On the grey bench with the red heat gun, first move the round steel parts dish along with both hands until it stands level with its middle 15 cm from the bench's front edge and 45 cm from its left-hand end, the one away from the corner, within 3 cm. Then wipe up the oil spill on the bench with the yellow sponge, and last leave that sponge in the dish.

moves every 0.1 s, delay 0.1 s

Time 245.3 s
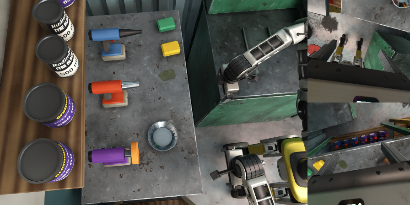C574 R573732334500600500509500400110e636673369 L568721250500600500491500600110e593679184

hold
R500502500 L500502500
R500506500e500506500 L500506500e500506500
R500513500e500513500 L500512500e500513500
R500518500e500518500 L500518500e500518500
R500523500e500521500 L500523500e500521499
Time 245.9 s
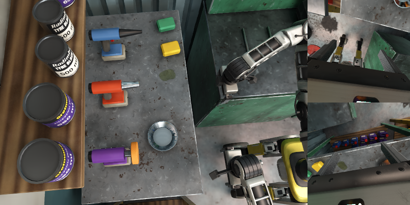C574 R573737334500600500509500400110e636678369 L568726250500600500491500600110e593684184

R500526500e499523501 L500526500e499524499
R500522500e499521500 L500522500e499521500
R500519500e500519500 L500519500e500519500
R500519500e500519500 L500519500e500519500
R500519500e500519500 L500519500e500519500
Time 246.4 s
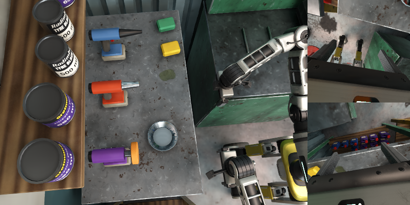C574 R573749334500600500509500400110e635689369 L568738250500600500491500600110e592695184

R500518500e500519500 L500518500e500519500
R500518500e500519500 L500519500e500519500
R500518500e500519500 L500518500e500519500
R500519500e500519500 L500519500e500519500
R500519500e500519500 L500519500e500519500
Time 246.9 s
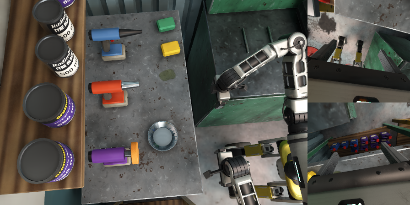C574 R573760334500600500509500400110e635700369 L568749250500600500491500600110e592706184

R500519500e500519500 L500520500e500519500
R500519500e500519500 L500519500e500519500
R500519500e500519500 L500518500e500519500
R500518500e500519500 L500518500e500518500
R500515500e501517499 L500516500e501517501
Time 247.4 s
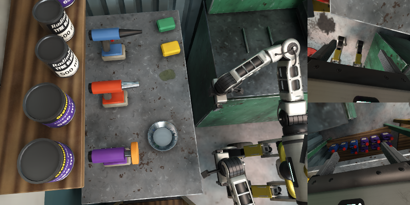C574 R573770334500600500509500400110e635710369 L568759250500600500491500600110e592716184

R500510500e501514499 L500510500e501513501
hold
hold
hold
hold
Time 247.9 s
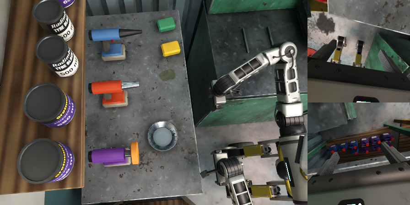C574 R573772334500600500509500400110e636714369 L568762250500600500491500600110e593719184

hold
R497501498499506501460 L499501500501500501460
R493501497498513502460 L497501501502499501460
R486500495496523502460 L493502502503498502460
R481500492494532503460 L490502503505498504460
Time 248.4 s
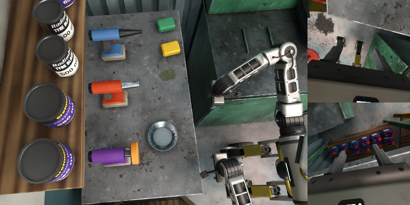C574 R569772333498600497490497401058e634712368 L566762251498600503489497599068e593720183

R479499490492537503467 L487503504507497505460
R478499490491539503500 L484503505508496506487
R477500491490540502500 L480504507510495508500
R477500490489540501500 L478504507512494508500
R477499490488539500500 L477504507513494508500
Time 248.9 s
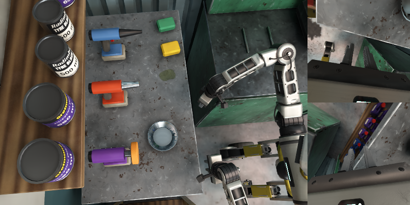C574 R557772327487598485427481435025e630708364 L557764254485597519483479596025e592723178

R477499490487539499500 L476504508514495509500
R477499490486539498500 L476504508514495509500
R477499490485539497500 L476504508514494508500
R477498491484538496500 L476504508515494508500
R477499491484537495500 L475503508515495508500
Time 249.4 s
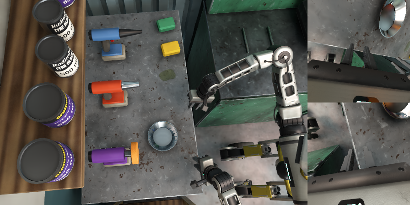C574 R544771322477593473403478507025e624705359 L544766258467585540478451585025e592731171

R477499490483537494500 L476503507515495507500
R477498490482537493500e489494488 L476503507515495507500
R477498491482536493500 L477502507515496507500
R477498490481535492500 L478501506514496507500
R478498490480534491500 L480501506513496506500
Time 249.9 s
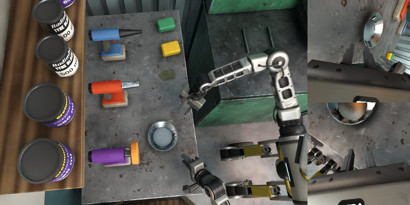C574 R532771316466586462430504571025e618703353 L531767262453566558480428566025e592741167

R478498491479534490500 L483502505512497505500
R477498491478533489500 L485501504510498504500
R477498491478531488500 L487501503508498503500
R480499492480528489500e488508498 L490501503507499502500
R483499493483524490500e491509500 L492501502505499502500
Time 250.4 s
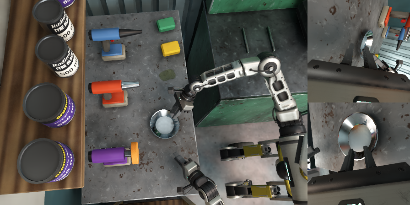C574 R520770311458577452486547587025e610705350 L523768264446551567483416551025e592748167

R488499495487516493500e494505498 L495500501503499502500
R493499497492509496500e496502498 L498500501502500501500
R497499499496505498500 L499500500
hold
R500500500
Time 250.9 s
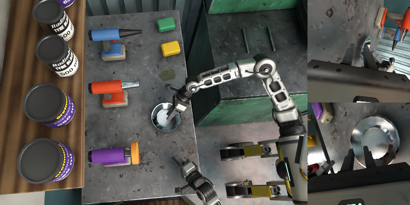C574 R516769310455574449505559581025e608706349 L521768264445548568484414548025e592750167

hold
R501500501 L500500501
R501500505 L501500506
R502501511 L502500514501499500500
R504501523 L505501526
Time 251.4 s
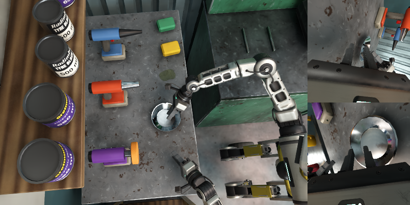C574 R517769312455574449505559581025e609707351 L522768267445548568484414548025e591750169

R506501533 L507502536
R507502540501500500500 L507503543
R507504541 L506505544
R502510528 L501512536
R496518513 L495518526
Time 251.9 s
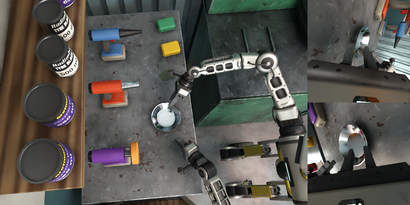C574 R519772331455574450505558581025e614712358 L524771288444548568484414548025e587751187

R492520500 L490519518
R491517493 L490516515
R492512492500500501500 L492511512
R494508494 L494507508
R498504497 L496502504
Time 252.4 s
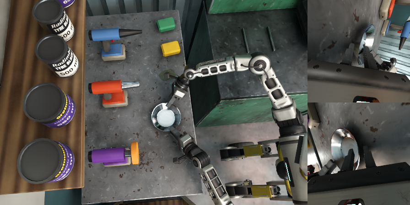C574 R515780329455574450504558581025e609716357 L520779296444548568484413547025e587754197

hold
hold
R500500500
R500500500500500500475 L500500500500500500475
hold
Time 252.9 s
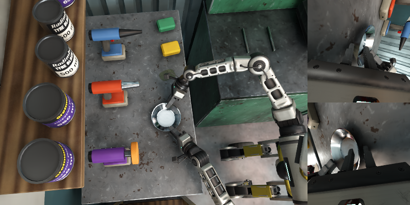C574 R515780328454573450504558581008e609716357 L519779296444548568484413547008e587754197

hold
L499501500501499500500
L499500500
R501499501 L499496500501499499500
R501494503 L499491502
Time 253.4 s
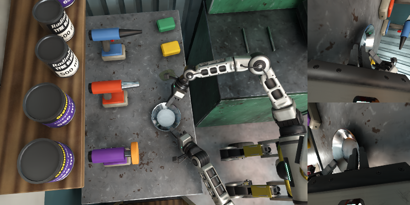C574 R515779328454573449504559581005e609716357 L520778297444548568485414548006e587754197

R500490511 L498486510
R499490520 L497486519
R497496526 L497492526
R497502527 L497498526
R498508521 L498504521
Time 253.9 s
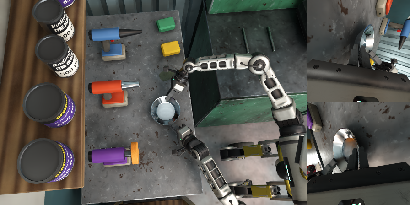C574 R514775338455573449504559581005e609718358 L518775306444549567483414548006e589751209

R498512514 L499508513
R499512507 L499509506
R500510503 L499507502
R500507500
R500506500
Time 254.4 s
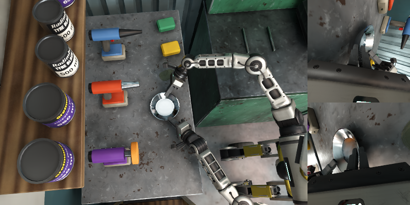C574 R514779342453572449504559581005e608721359 L518778310444547568485413548006e590753214

hold
hold
R501504501501500498520 L500502499501499499519
R502502502 L500501497
R504494504 L503497496
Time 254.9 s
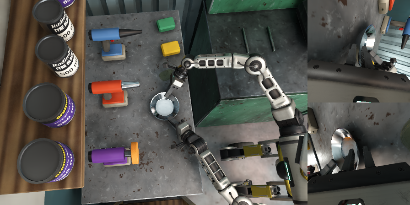C574 R514780343455573450505559581025e608721359 L518779310444547568485413547024e590753213

R507486507501500500500 L505493494
R510480516502500501500 L509489490
R512477527504501502500 L513485485
R511481540509501505500 L519483481
R507489551514502507500 L523482480
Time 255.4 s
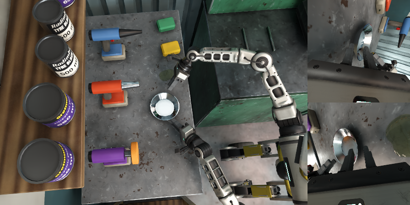C574 R519770355451575456503552585025e615718362 L524772303444547568484413547024e587750201

R504495556515503507500 L526483480e498489467
R504495557516503508500 L528483479
R504495557517502508500 L529483479
R504495556516502508500 L529483479
R504495557516503508500 L528484480
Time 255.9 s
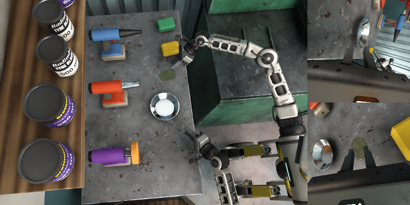C574 R521767386438576481501525597025e621720366 L539763291444547568484413547024e587745184

R504494556516503508500 L527486481
R503494550515503507500 L522488484
R503496542513502505500 L517490488
R502497530509501504500 L512494492
R501498518505501502500 L507496495
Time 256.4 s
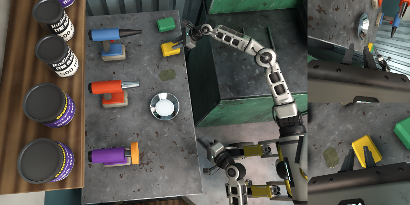C574 R523764410429571502503501600025e621724368 L551757284444547568484413547024e589742175

R500499508502501501500 L503498498
hold
hold
R500500500
R500501500500500500540
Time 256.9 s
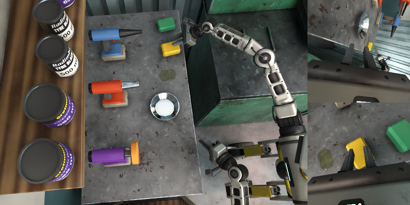C574 R523764412429570504504499600025e621725368 L551756283444547568484413547024e589742175

R498507499500500500540
R496514499500500501540
R495521499500499501540
R495524499499499501540
R495525499499499500511
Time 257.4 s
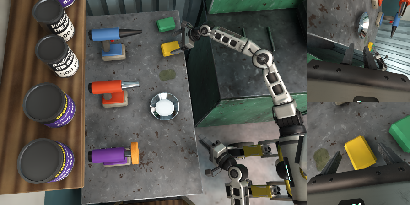C574 R521773412428569502503500600107e619728368 L551756283444547568484413547024e589742175

R496523500
R497518500
R498513500
R499507500
hold
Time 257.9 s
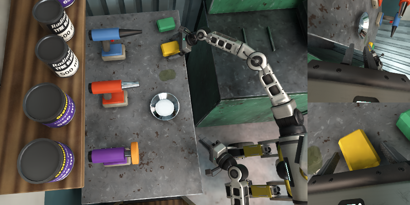C574 R520781412428569502503500600108e617733368 L551756283444547568484413547024e589742175

hold
R500500500500500500460
R500500500500500500460
R500500500500500500460
R500500500500500500490
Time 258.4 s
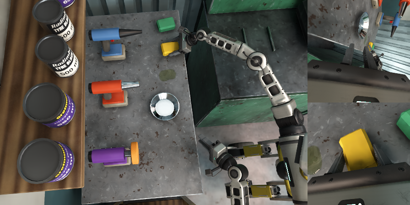C574 R520781412428569502503500600053e617733368 L551756283444547568484413547024e589742175

R500500500500500500490
R500500500500500500490
R500500500500500500490
R500501500500500500490
hold
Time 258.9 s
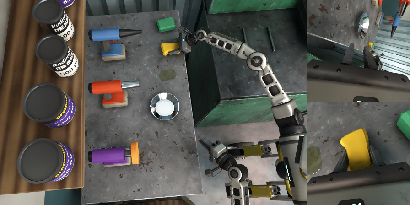C574 R520781412428569502503500600048e617733368 L551756283444547568484413547024e589742175

hold
R500500500
R500494499
R499487494500499500500
R494487477500494500500
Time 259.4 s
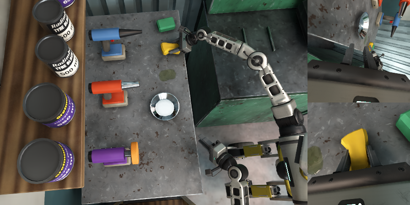C574 R520778411428569501502500600040e617731368 L551756283444547568484413547024e589742175

R490492460500490499500
R488496449500487499500
R488499448500487500500
R491507458500490501500
R493514471500493501500
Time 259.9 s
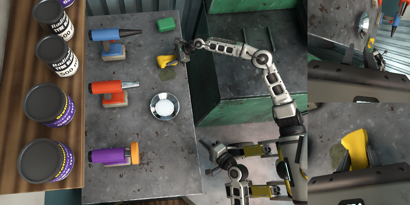C574 R514777387429569487482500598040e619726368 L551756283444547568484413547024e589742175

R491516482
R489513486500498500500
R490507480
R492505471
R501504467
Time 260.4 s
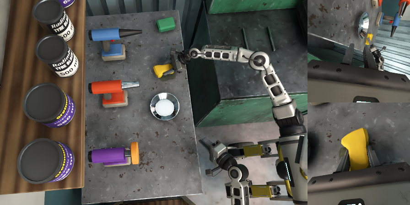C574 R509782375429569485478499598040e615725365 L551756283444547568484413547024e589742175

R511503468
R519503477
R524504487499500499500
R525504503
R522504517
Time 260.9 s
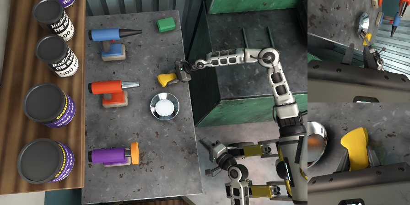C574 R518782366429568484478499598040e625719367 L551756283444547568484413547024e589742175

R513504528
R504504533
R493504533
R484504528
R478503516
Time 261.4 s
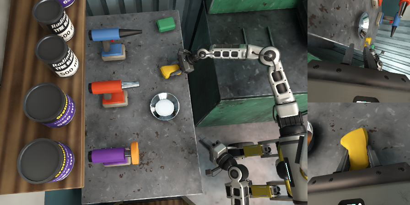C574 R518782381429569484478500597040e623726370 L551756283444547568484413547024e589742175

R476503504
R479503488
R486503475
R496503468
R506503468
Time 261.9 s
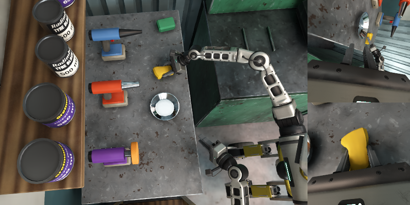C574 R509782373429569484478500598040e616724365 L551756283444547568484413547024e589742175

R516503474
R522503483
R525503497
R525503511
R517504524
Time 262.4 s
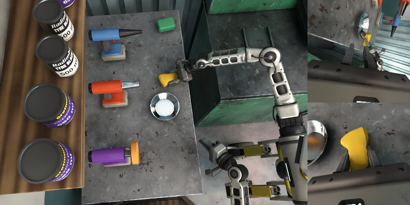C574 R520782367429568484478499598040e626719368 L551756283444547568484413547024e589742175

R507504532
R496504533
R488504530
R481503521
R478503509
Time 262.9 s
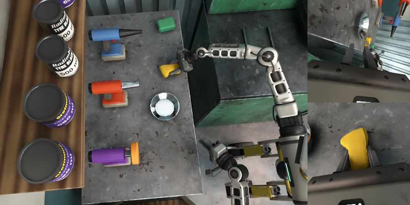C574 R516782381429569484478500597040e622727369 L551756283444547568484413547024e589742175

R486503490
R496503475
R504503467
R509503467
R511503474
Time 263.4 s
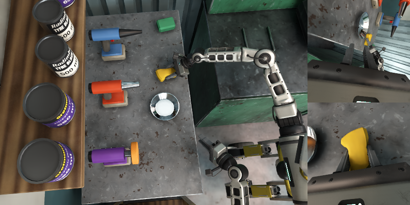C574 R514782369429569484478499598040e621721367 L551756283444547568484413547024e589742175

R511503482
R508503490
hold
hold
hold
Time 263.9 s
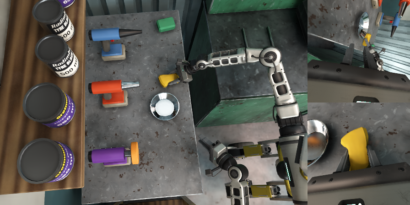C574 R517782365429569484478499598040e623718366 L551756283444547568484413547024e589742175

R501497500
R501489499
R500476499
R499468495500499500500
R496475479500495500500
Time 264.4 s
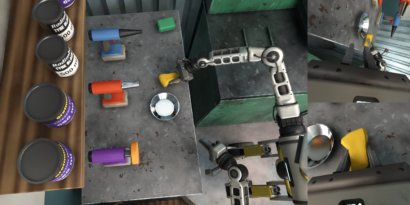C574 R517773363430569484477500597040e625714365 L551756283444547568484413547024e589742175

R494487462500491499500
R492497452500490499500
R492500450500489500500
R492501450500488500500
R492502452500489501500
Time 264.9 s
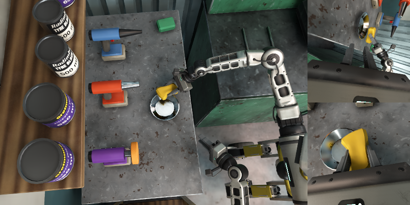C574 R513770339435570471459500591040e618710360 L551756283444547568484413547024e589742175

R494508460500491501500
R496515472499494500500
R498519486499497500500
R499519496
R500516500
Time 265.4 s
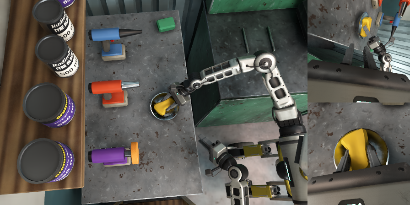C574 R511778326437569464451500587040e612713358 L551756283444547568484413547024e589742175

R500512500
R501507500
hold
hold
hold
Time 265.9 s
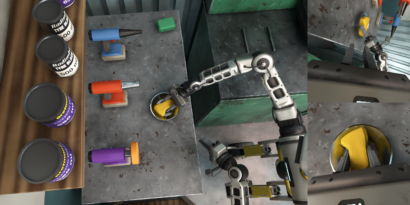C574 R511780326437569464450500587040e612715358 L551756283444547568484413547024e589742175

R501501501500500500540
R502499502500500500540
R504494503500500499532
R505487503
R509478505
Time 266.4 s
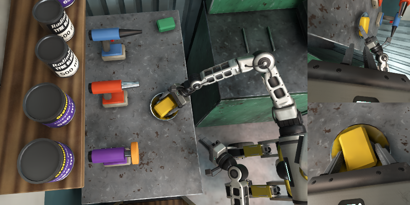C574 R513778327437569464450500587083e614713359 L551756283444547568484413547024e589742175

R514471507e519484502
R520467509e526482503
R523466510
R523470510
R520475508
